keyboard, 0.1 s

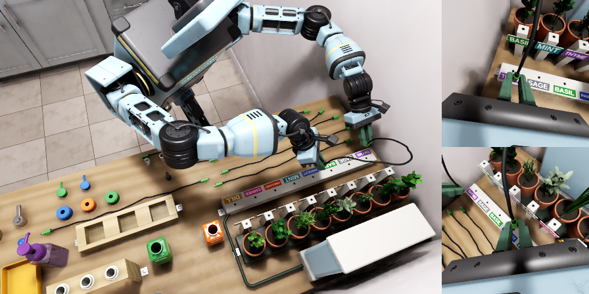R 332 803 378, 60 77 -21, -24 -7 -97, 13. L 536 868 499, 32 71 -62, -91 7 -40, 13. Base. Camera 1833, 2 88 48, 100 -2 0

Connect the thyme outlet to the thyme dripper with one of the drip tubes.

R> d21 f3 s9 e2 l2 x13 L> d4 f3 s5 k1 q2 j1 x13
